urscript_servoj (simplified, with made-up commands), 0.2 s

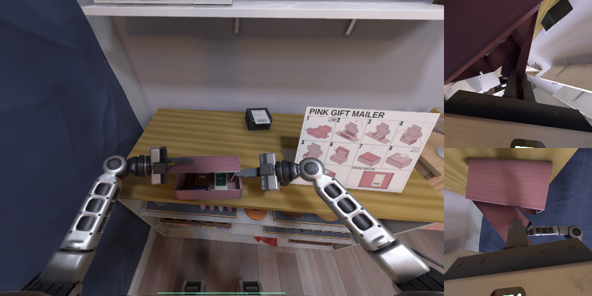R joints 5 32 -23 108 88 -57 94, 390 -59 916, 19 90 -39, -93 4 -36, 0. L joints 2 20 -2 102 90 -72 55, 420 110 935, 28 -93 -26, 63 -3 77, 9. Torso joints 474. Base. Head 0 48. Camera 119 1 1345, 67 0 -74, 0 -100 0
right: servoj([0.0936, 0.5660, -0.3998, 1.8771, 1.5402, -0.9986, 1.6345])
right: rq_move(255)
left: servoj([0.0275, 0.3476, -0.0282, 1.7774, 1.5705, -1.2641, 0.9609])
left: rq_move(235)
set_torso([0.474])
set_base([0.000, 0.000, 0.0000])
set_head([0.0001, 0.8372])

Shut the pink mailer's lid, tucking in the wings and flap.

right: servoj([0.1475, 0.6735, -0.3247, 1.8989, 1.6328, -1.0957, 1.6079])
left: servoj([0.0298, 0.3467, -0.0258, 1.7662, 1.5822, -1.2694, 0.9487])
left: rq_move(255)
set_base([0.000, 0.000, 0.0001])
